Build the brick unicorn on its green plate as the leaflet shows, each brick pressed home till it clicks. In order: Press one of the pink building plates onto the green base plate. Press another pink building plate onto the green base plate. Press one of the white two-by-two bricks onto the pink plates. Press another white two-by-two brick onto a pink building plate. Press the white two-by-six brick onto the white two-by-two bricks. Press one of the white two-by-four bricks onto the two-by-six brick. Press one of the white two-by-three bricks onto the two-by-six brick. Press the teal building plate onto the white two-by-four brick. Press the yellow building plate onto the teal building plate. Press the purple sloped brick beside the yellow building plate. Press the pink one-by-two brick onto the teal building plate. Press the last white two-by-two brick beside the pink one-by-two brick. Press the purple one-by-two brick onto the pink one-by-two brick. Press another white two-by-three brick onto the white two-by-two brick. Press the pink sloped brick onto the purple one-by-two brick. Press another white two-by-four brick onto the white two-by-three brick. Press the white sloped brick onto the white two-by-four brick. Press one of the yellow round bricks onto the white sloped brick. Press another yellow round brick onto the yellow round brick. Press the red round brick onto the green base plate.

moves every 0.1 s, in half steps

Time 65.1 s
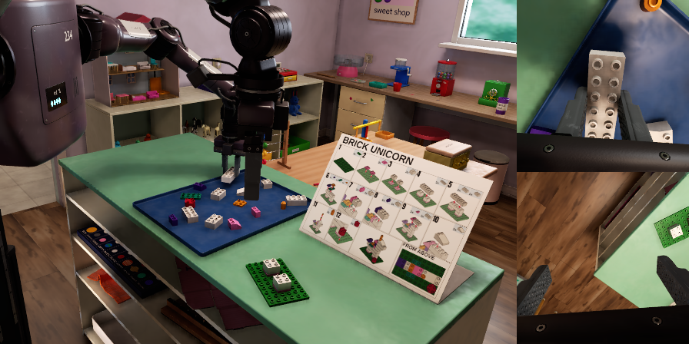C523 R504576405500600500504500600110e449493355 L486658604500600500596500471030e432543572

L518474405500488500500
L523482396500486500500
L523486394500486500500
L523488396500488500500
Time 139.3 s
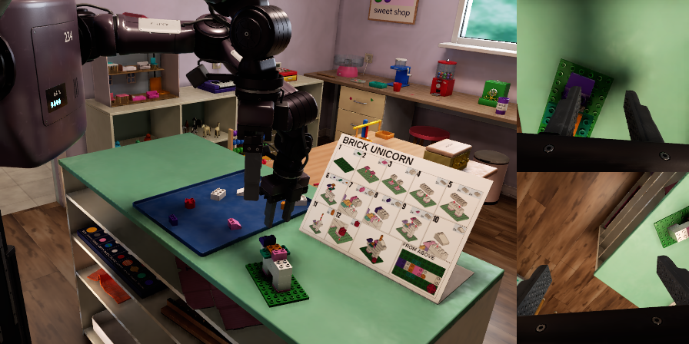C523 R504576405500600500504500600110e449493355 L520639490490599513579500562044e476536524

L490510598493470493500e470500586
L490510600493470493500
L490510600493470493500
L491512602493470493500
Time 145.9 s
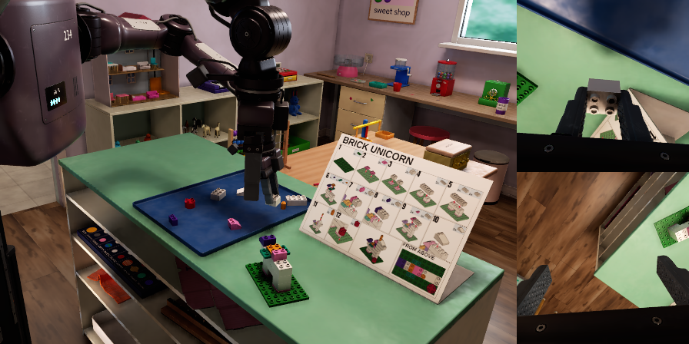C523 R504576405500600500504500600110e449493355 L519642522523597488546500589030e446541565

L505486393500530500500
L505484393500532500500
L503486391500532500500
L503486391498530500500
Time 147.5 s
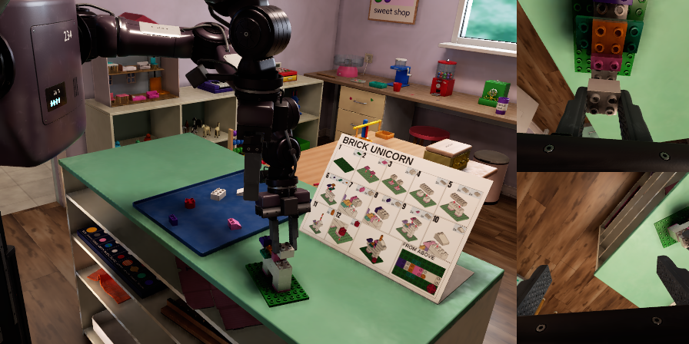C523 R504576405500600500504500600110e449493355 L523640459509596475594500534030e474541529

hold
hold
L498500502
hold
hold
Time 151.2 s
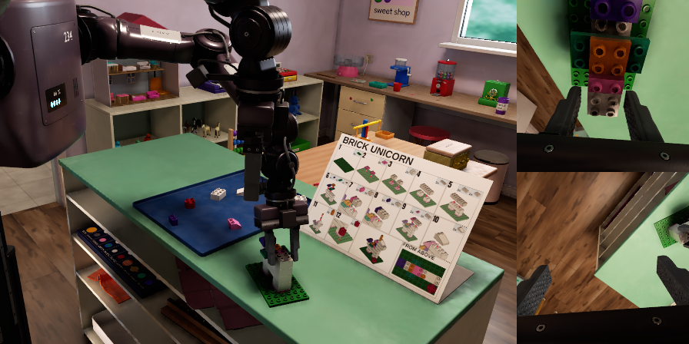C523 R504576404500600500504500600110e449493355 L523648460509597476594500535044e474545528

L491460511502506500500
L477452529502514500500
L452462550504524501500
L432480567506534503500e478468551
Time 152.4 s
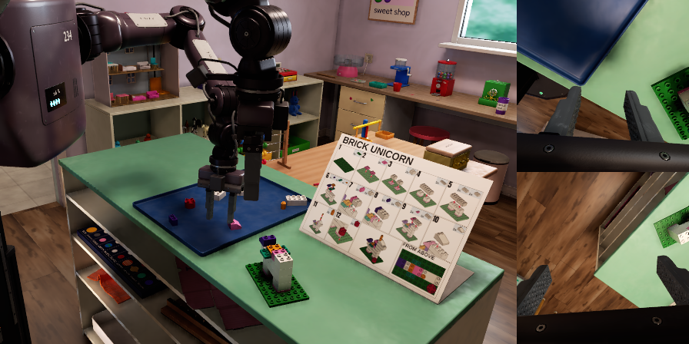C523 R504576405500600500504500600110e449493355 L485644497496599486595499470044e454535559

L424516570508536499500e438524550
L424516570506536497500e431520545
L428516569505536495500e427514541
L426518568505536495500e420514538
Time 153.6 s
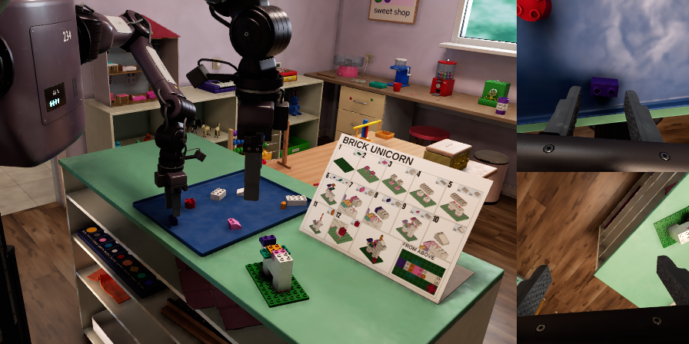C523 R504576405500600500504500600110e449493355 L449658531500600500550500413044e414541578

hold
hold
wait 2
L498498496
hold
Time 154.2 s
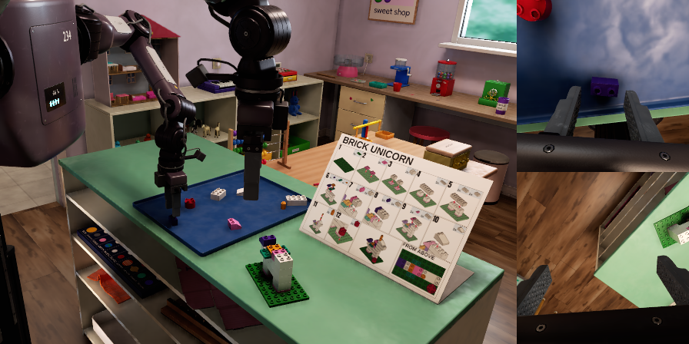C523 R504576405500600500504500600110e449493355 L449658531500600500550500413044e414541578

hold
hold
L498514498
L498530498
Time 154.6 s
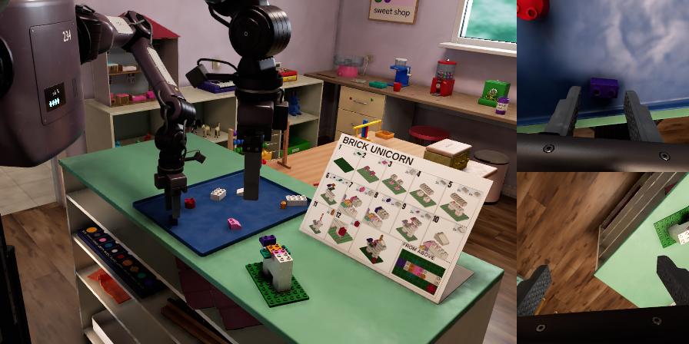C523 R504576405500600500504500600110e449493355 L449659531500600500550500413044e415541577

L500532498
L500526496500502498500
L498514498
hold
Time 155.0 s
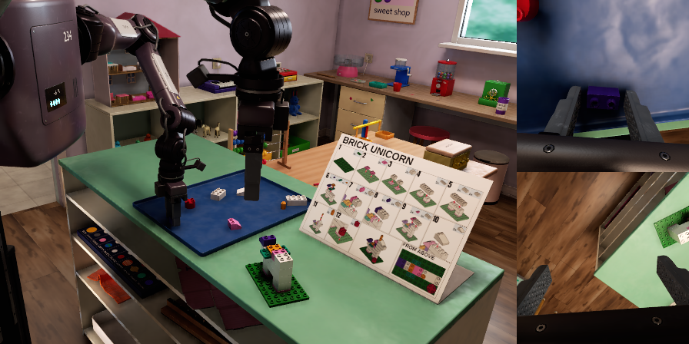C523 R504576405500600500504500600110e449493355 L449665531500600500549500413044e419543577

L498498498
hold
L500498498500500500460
L500498498500500500460
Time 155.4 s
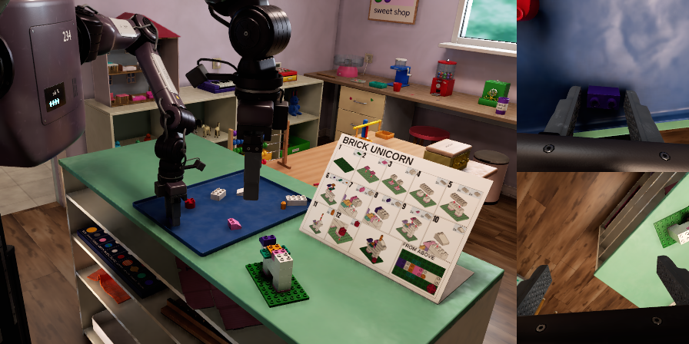C523 R504576405500600500504500600110e449493355 L449665530500600500549500413044e419543577

L498498498500500500460
hold
L498498498500500500469
hold
L498494498
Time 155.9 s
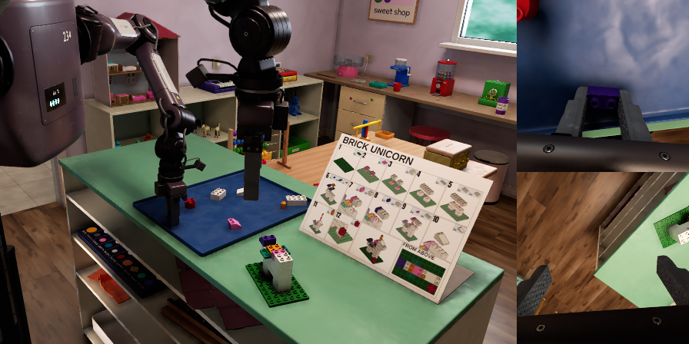C523 R504576405500600500504500600110e449493355 L449665530500600500549500413030e419543577

L498472500
L503448496500496500500
L521438475500484500500
L543442456502470500500
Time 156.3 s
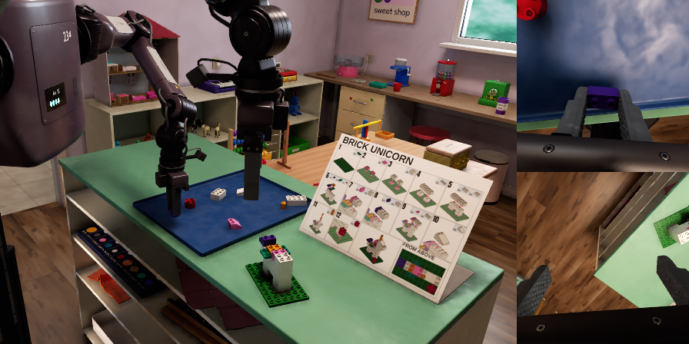C523 R504576405500600500504500600110e449493355 L451655529501600499554499416030e415541577

L559454442502464502500
L568466433500464502500
L572474431500462500500
L570478431500462500500
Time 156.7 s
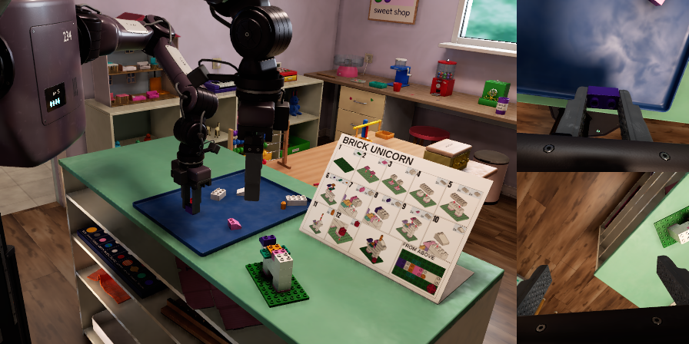C523 R504576405500600500504500600110e449493355 L464648517500600500572500431030e434543572

L568480431500464500500
L570482431500464498500
L570482431500462498500
L570482431500462500500
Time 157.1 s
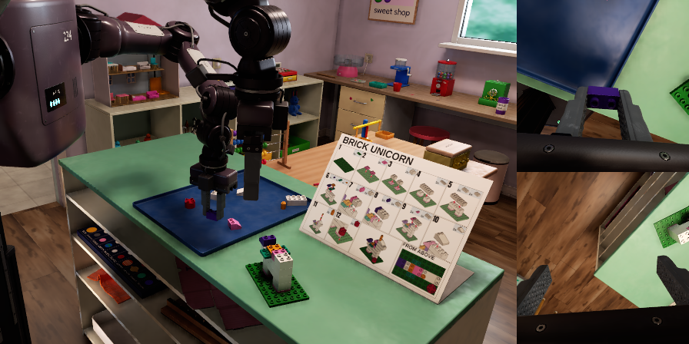C523 R504576405500600500504500600110e449493355 L480644502500600500589500454030e451545561

L572484431500462500500
L572484433500464500500
L570484433500464498500
L568484431500462498500e554492419
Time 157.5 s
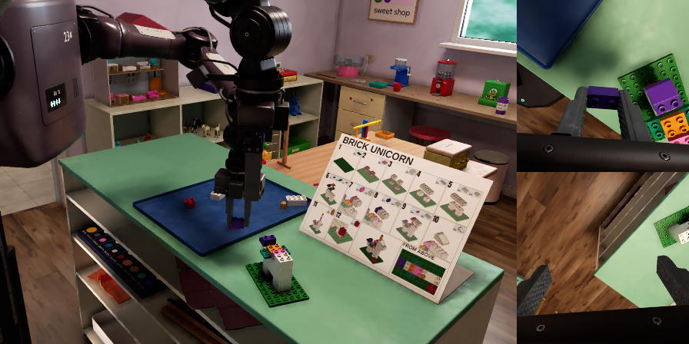C523 R504576405500600500504500600110e449493355 L499640486500600500599500484030e465546546

L568484431500464500500e553480411
L570486435500464498500e544486414
L565494438500462498500e534504415
L558500444500464500500
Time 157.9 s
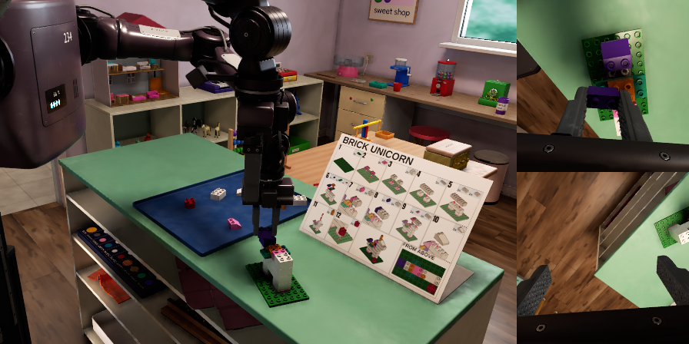C523 R504576404500600500504500600110e449493355 L514638471500600500599500513030e474544528

L541510461500464500500
L523516477500466498500
L509510491500480498500
L500502500
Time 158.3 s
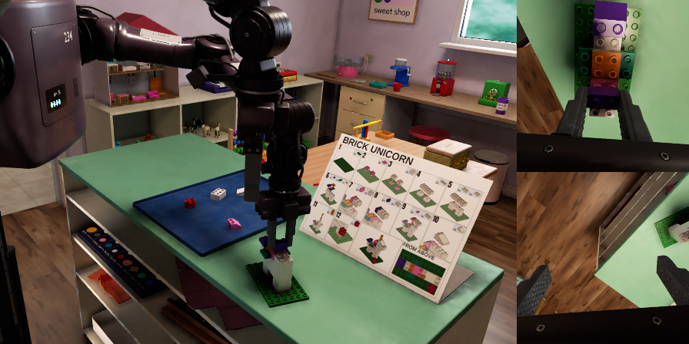C523 R504576404500600500504500600110e449493355 L521641465500600500594500535030e476547518

hold
L496498502500500500500
hold
L498502502
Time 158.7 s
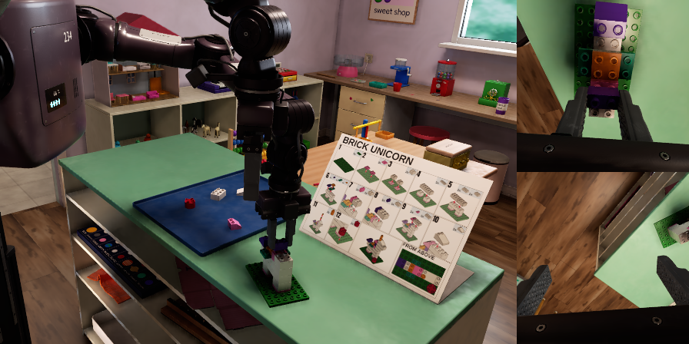C523 R504576404500600500504500600110e449493355 L521641465500600500594500535030e476547518

L498504502500498500500
L496504502
hold
hold
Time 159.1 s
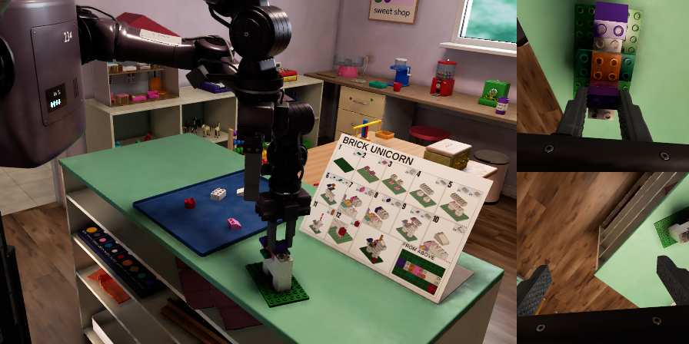C523 R504576404500600500504500600110e449493355 L521642465500600500593500536030e476548518

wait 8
L497500504
hold
hold
hold
L498498498
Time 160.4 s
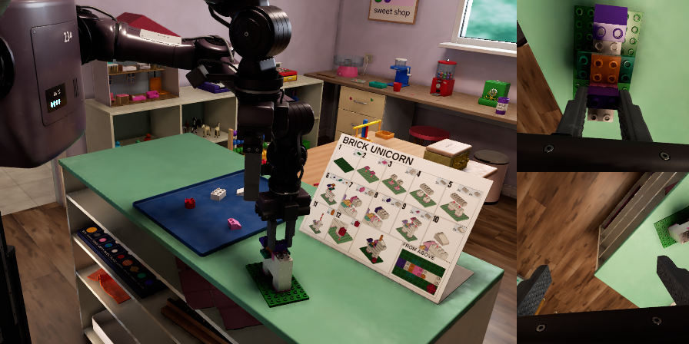C523 R504576404500600500504500600110e449493355 L521642466500600500593500536030e476548519

L498496498500502500500
hold
hold
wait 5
L498506500
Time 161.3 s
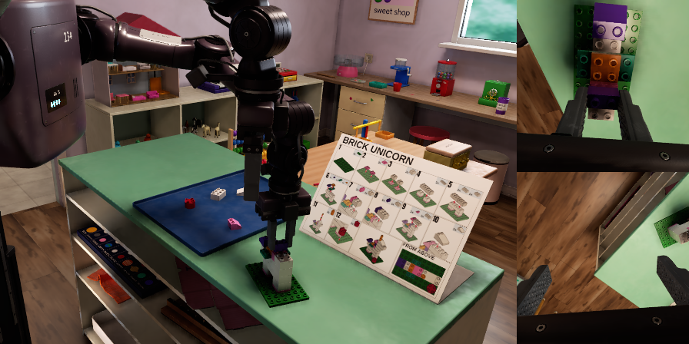C523 R504576404500600500504500600110e449493355 L521642465500600500594500535030e476548518

L498514500
L498518500
L498518500
L498518500
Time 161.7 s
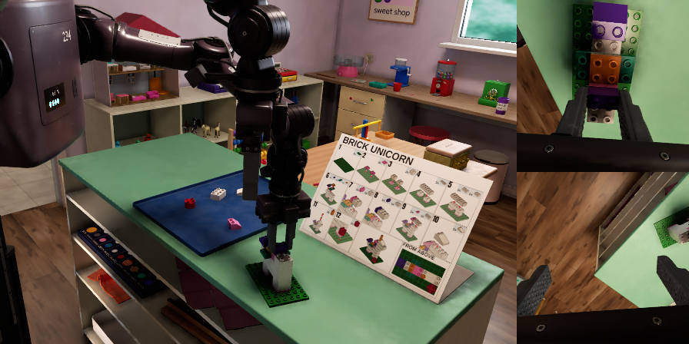C523 R504576404500600500504500600110e449493355 L521643465500600500594500535030e476549517

hold
L498510502
L498504502
L496502500
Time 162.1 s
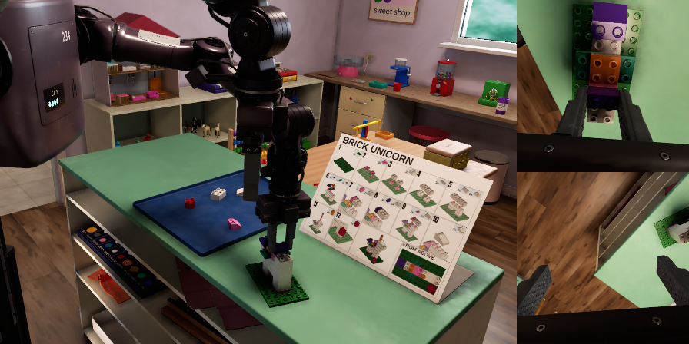C523 R504576404500600500504500600110e449493355 L521643465500600500594500535030e476549517

L496502500
hold
hold
L496502500500500498514
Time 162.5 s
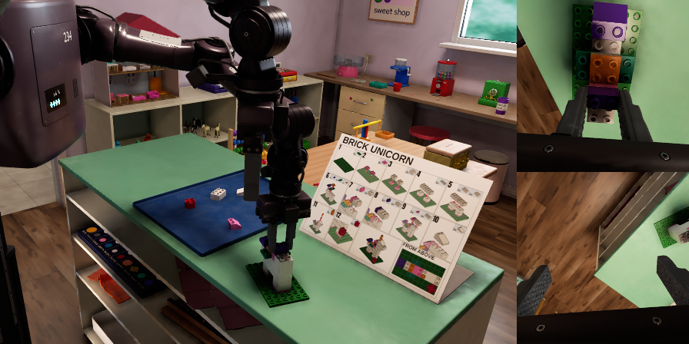C523 R504576404500600500504500600110e449493355 L521643465500600500594500535030e476549518

hold
hold
hold
L498494502
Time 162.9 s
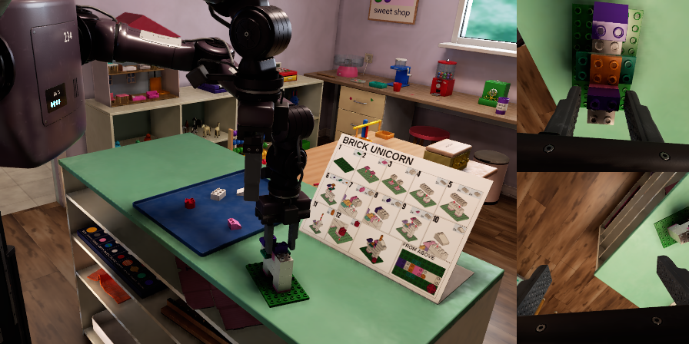C523 R504576404500600500504500600110e449493355 L521644465500600500594500535044e476549518

L497470504500502500500
L492448515500504500500e502464516
L478456549500510500500
L466476583500514500500
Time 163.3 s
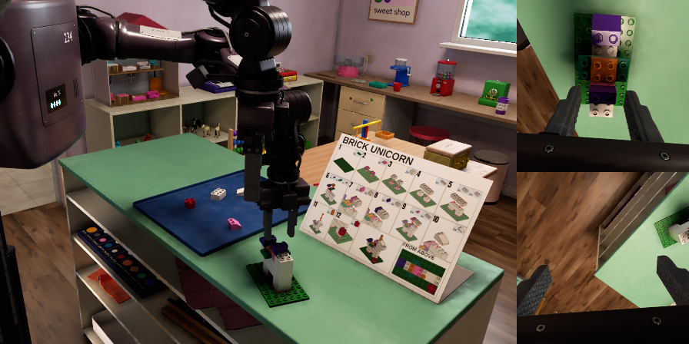C523 R504576404500600500504500600110e449493355 L520636470501600500595499531044e475543525

L460494602500518502500
L461504606498518502500
L459512604500518500500
L458516602500518500500e455494572
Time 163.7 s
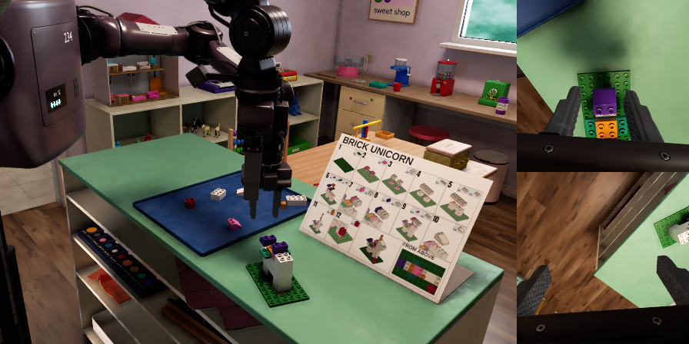C523 R504576405500600500504500600110e449493355 L511637492500600500598500518044e466542545

L460516598500518500500e450492567
L460516600500518500500e445494563
L460518600500518500500
L460518600500518500500
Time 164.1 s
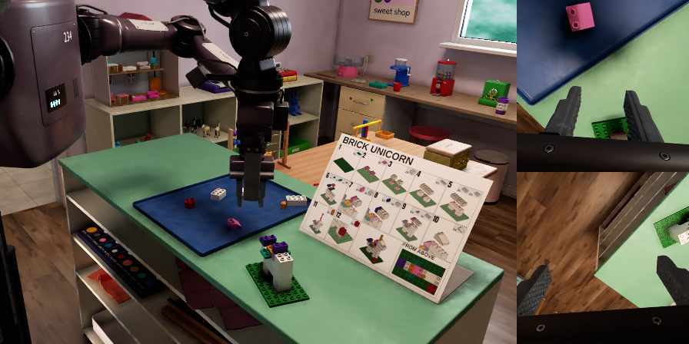C523 R504576405500600500504500600110e449493355 L503641514500600500600500505044e453540560

L460516602500518500500
L460516602502518500500
L462516599502518500500
L462518597500518500500
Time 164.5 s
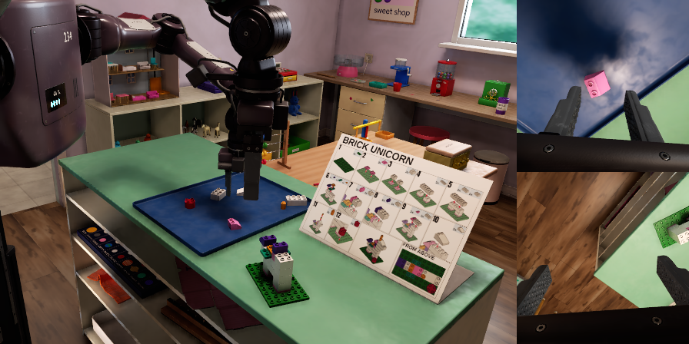C523 R504576405500600500504500600110e449493355 L494644537500600500600500491044e437540570

L460518598500518500500
L460516600500518500500
L462518599500518500500
L461522595502518500500
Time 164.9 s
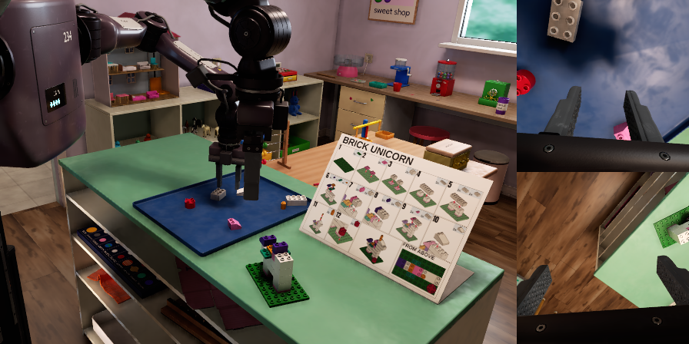C523 R504576405500600500504500600110e449493355 L486649559500600499597500477044e424540575

L463524589502518500500
L468526581500518500500
L477528557500518500500
L486528534502516498500
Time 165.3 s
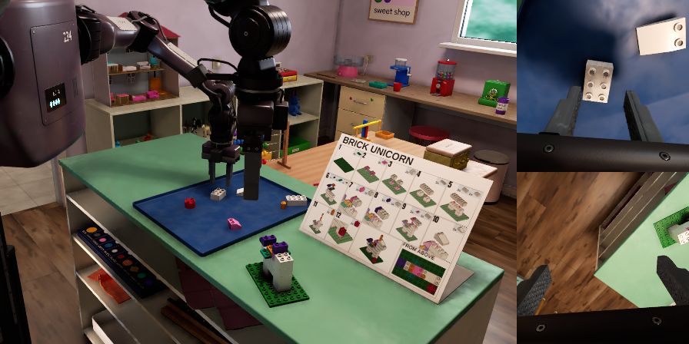C523 R504576405500600500504500600110e449493355 L479655576500600499593500464044e419541577

L494516513502510498500
hold
L498496496500500500500
hold
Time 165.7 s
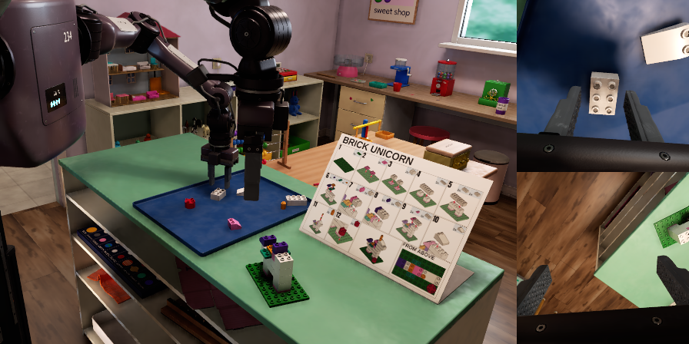C523 R504576405500600500504500600110e449493355 L478658578500600500592500460044e419541577

L498500498e512496499
L500514496
L499526494
L497530494
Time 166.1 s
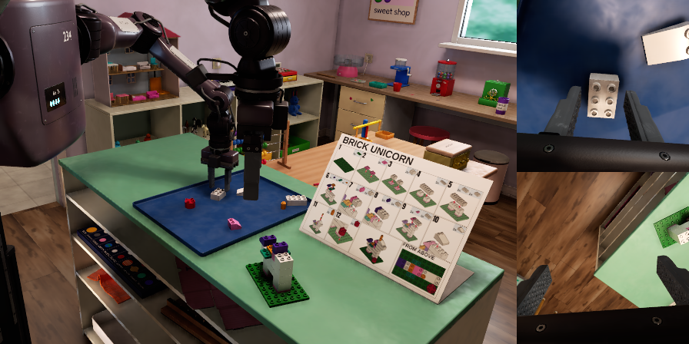C523 R504576405500600500504500600110e449493355 L478660578500600500592500460044e422541576

L498524496
L498512498
hold
hold
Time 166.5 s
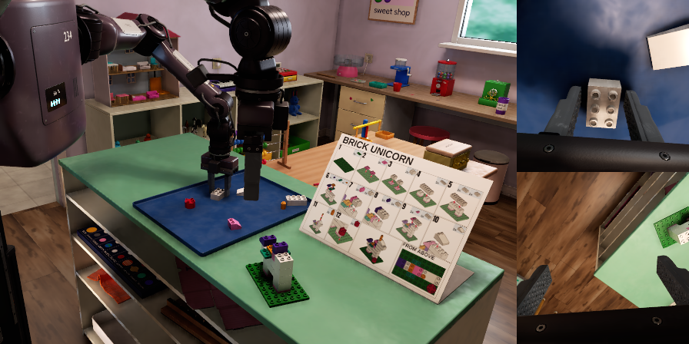C523 R504576405500600500504500600110e449493355 L478664578500600500592500460044e424543575

hold
L498498498
hold
L500498496
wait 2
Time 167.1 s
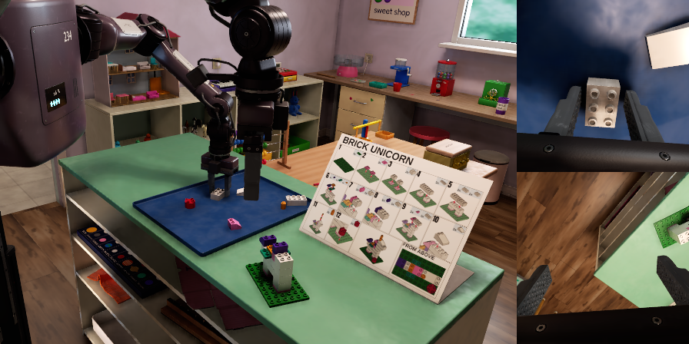C523 R504576405500600500504500600110e449493355 L478665577500600500592500460044e424543575

hold
L498498498500500500460
L498498498500500500460
L498498498500500500460
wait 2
L498496498500500500464
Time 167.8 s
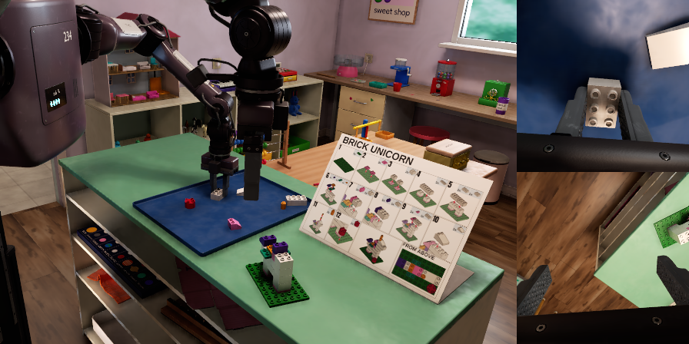C523 R504576405500600500504500600110e449493355 L478665577500600500592500460031e424543575

hold
hold
L498484496
L498458496
L504440481500496500500
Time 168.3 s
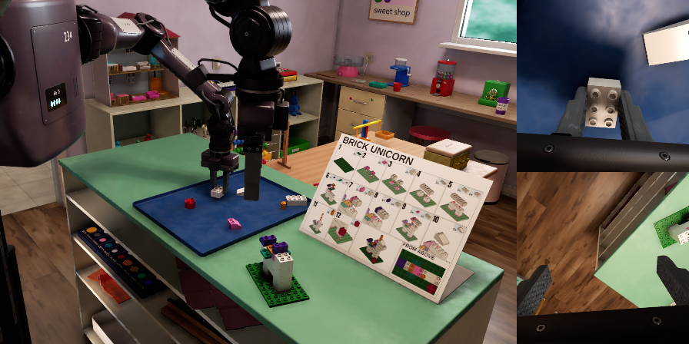C523 R504576405500600500504500600110e449493355 L479660577500600500592500460030e422541576

L514436450500490500500
L525444422502484500500
L533458407500484500500
L536470403500484502500
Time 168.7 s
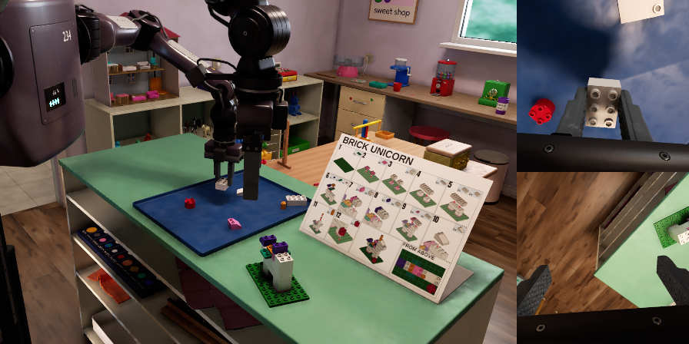C523 R504576405500600500504500600110e449493355 L484649563501600500595499469030e422540576

L536478401500484502500e564498480
L534480399500484500500e567496475
L534480401500482498500
L532480399500482500500
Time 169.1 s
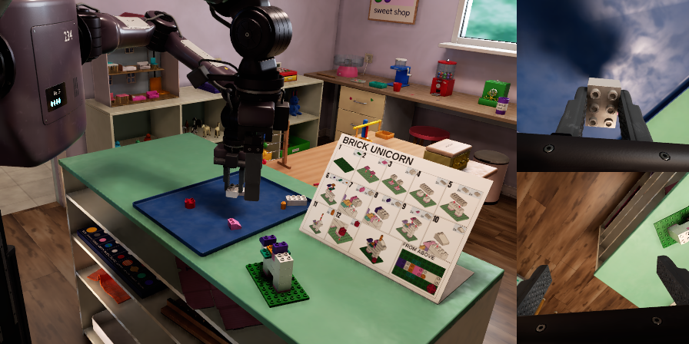C523 R504576405500600500504500600110e449493355 L491645544500600500598500480030e435539572

L534482399498484500500
L534482399498484500500
L534482399500484500500
L534482399500484500500e573500441
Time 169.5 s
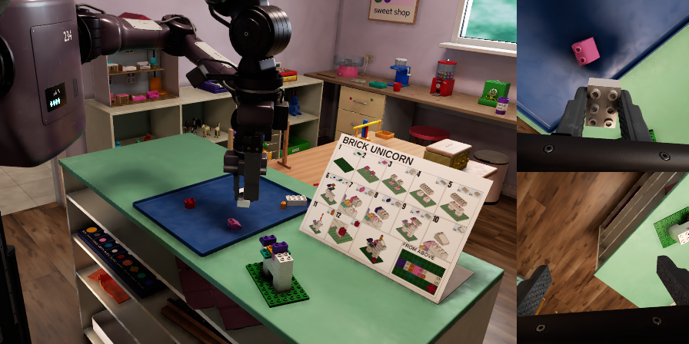C523 R504576405500600500504500600110e449493355 L501641519500600500600500494030e449541563

L536480399500482500500e570498435
L534480401500482500500e568502429
L534482401500484500500e561504426
L534480401500484498500
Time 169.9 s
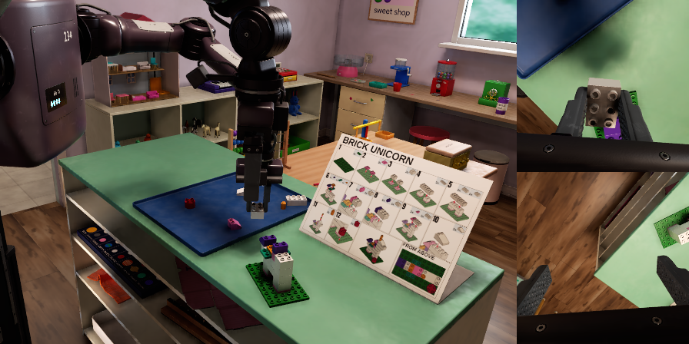C523 R504576405500600500504500600110e449493355 L509637498499600500600501507030e463540548

L534482399500484498500
L532484401500484500500e549486407
L534486401500484500500e547470395
L536488403500482498500e539478394
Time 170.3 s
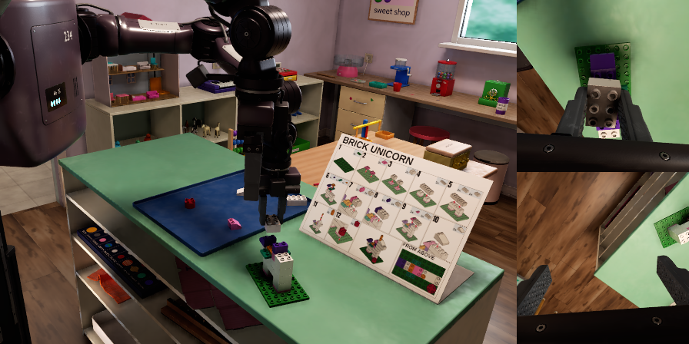C523 R504576405500600500504500600110e449493355 L516634478500600500598500518030e474538529

L531494409500482498500
L523502429500484498500
L514514452500484500500
L509514475498488500500
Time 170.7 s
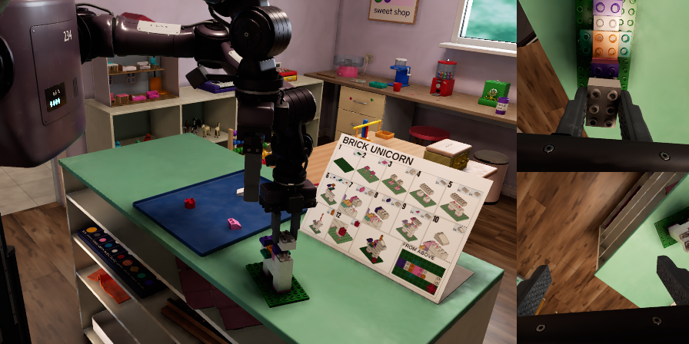C523 R504576404500600500504500600110e449493355 L523635459500600501595500533030e478539512

hold
L498500502
hold
hold
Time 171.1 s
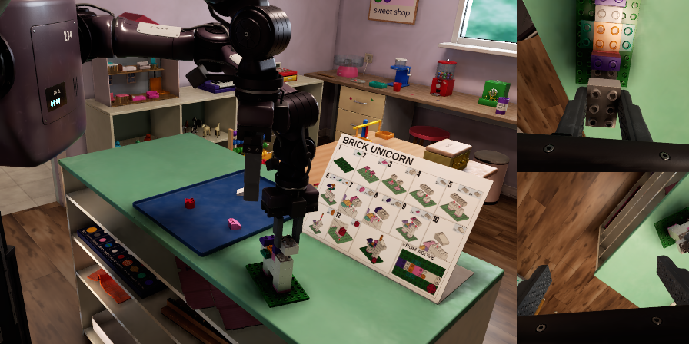C523 R504576404500600500504500600110e449493355 L524636458500600500594500535030e478540511

hold
hold
L497500504
hold
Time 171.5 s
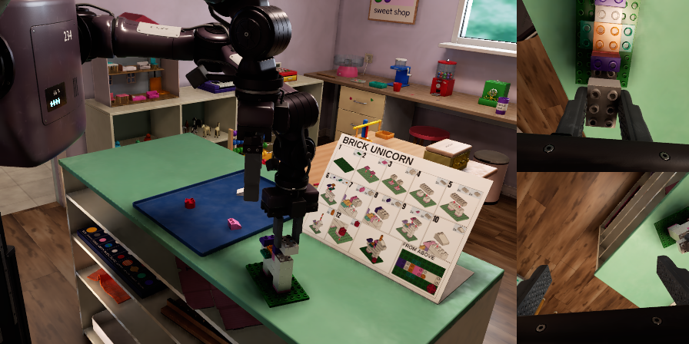C523 R504576404500600500504500600110e449493355 L524636458500600500594500534030e478540511

L496498502500498500500
hold
hold
L496506502
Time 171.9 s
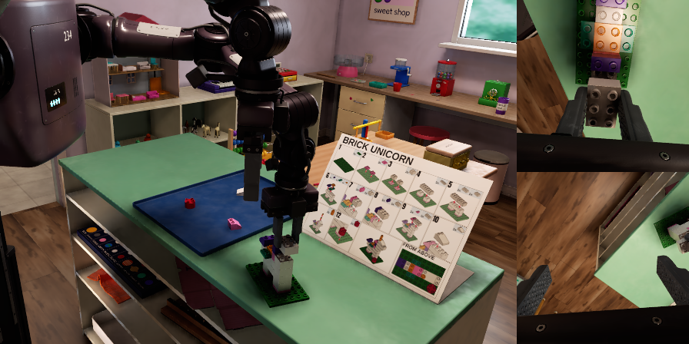C523 R504576404500600500504500600110e449493355 L524636458500600500594500535030e478540511

L496514502
L497520504
L497522504
L497518504
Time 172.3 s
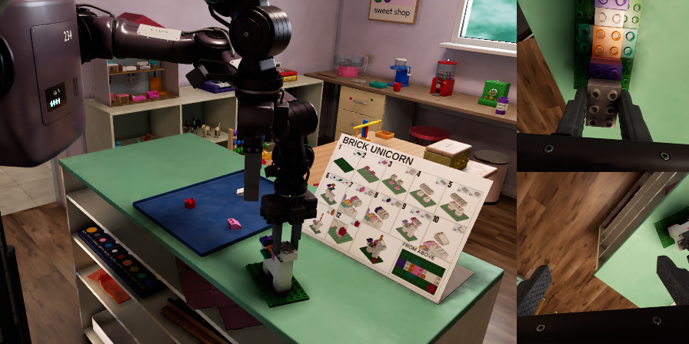C523 R504576404500600500504500600110e449493355 L524641459500600500594500535030e478542510

L497510504
L497504504
hold
L496498502
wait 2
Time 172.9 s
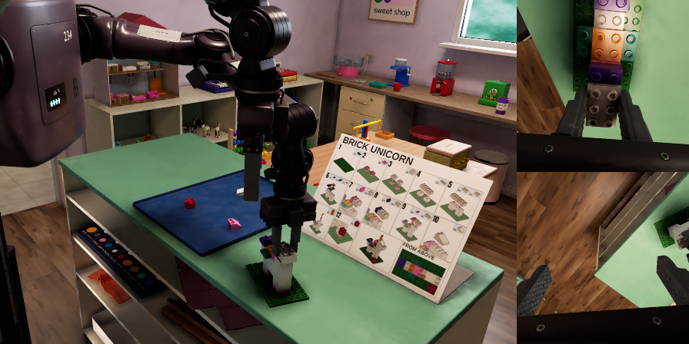C523 R504576404500600500504500600110e449493355 L524642459500600500594500535030e478543511

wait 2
L496504502
L496510502
L496516502
L496522502
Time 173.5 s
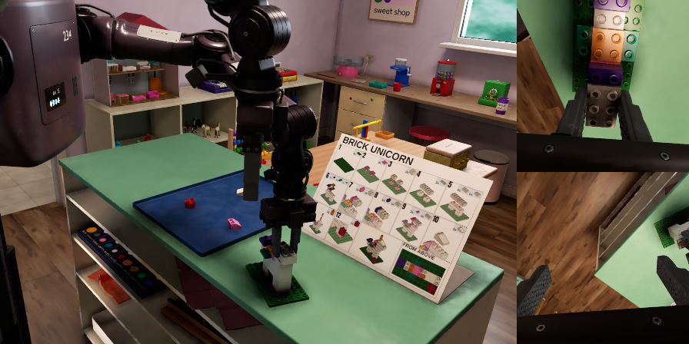C523 R504576404500600500504500600110e449493355 L524643459500600500594500535030e478544510

L496520502
hold
L496510502
L496502502
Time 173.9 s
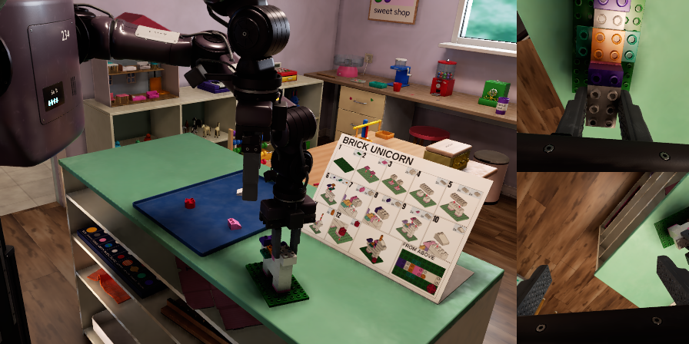C523 R504576404500600500504500600110e449493355 L524643459500600500594500535030e478544510

L496500502
hold
hold
hold
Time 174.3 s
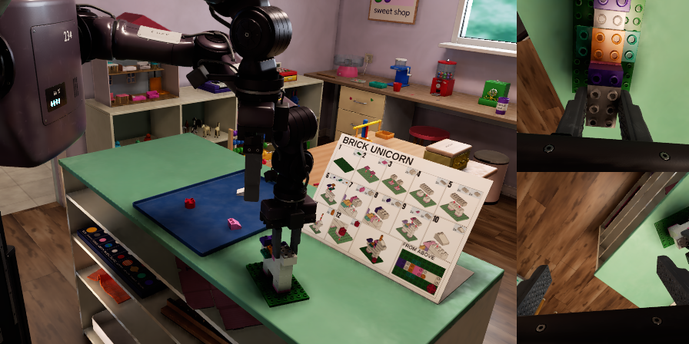C523 R504576404500600500504500600110e449493355 L524643459500600500594500535030e478544510

L496500502500500500514
hold
hold
hold
hold
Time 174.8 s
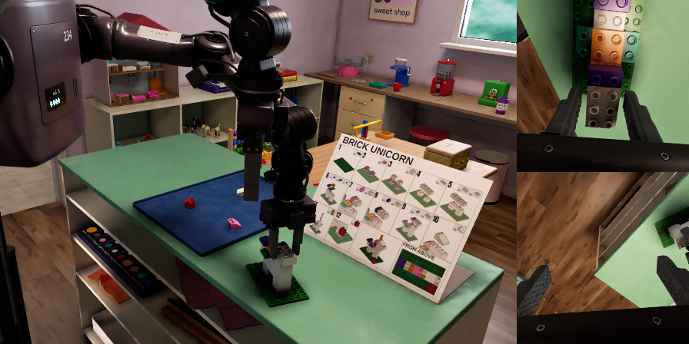C523 R504576404500600500504500600110e449493355 L524643460500600500594500535043e478544510

hold
L496492500
L496474502500504500500
L495456509500508500500
